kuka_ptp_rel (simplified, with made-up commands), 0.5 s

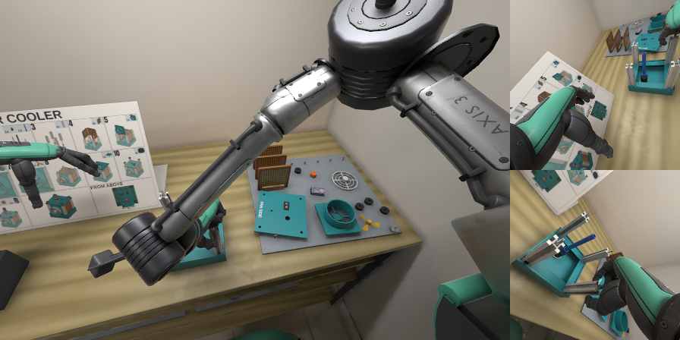R joints 112 1 -118 118 68 -91 114, 343 15 134, 1 -34 -94, 100 -3 2, 18, tips 15 24 124, 15 71 125, 7 43 67, -10 42 60, -22 39 55. L joints 49 63 -35 87 100 -77 -35, 501 322 192, -13 -11 -98, -64 77 0, 96, tips 15 12 123, 21 -106 124, 4 -106 125, -13 -107 122, -28 -104 102. Torso joints 310. Base. Head -14 41. Camera 108 -19 549, 69 -18 -70, -23 -97 1

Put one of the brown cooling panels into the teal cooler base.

R: PTP_REL {A1 2.51, A2 2.49, A3 3.04, A4 1.73, A5 2.32, A6 -1.37, A7 -2.15}
R: GRIP(17.4)
R: SET_thumb({thumb_x -0.1, thumb_y 2.0, thumb_z 0.0})
R: SET_index({index_x 0.8, index_y -2.1, index_z 0.0})
R: SET_middle({middle_x -0.3, middle_y 0.2, middle_z 5.3})
R: SET_ring({ring_x 0.1, ring_y -0.4, ring_z 3.2})
R: SET_little({little_x -0.4, little_y 0.2, little_z 2.7})
L: PTP_REL {A1 -0.08, A2 0.11, A3 0.05, A4 0.12, A5 0.07, A6 0.05, A7 0.01}
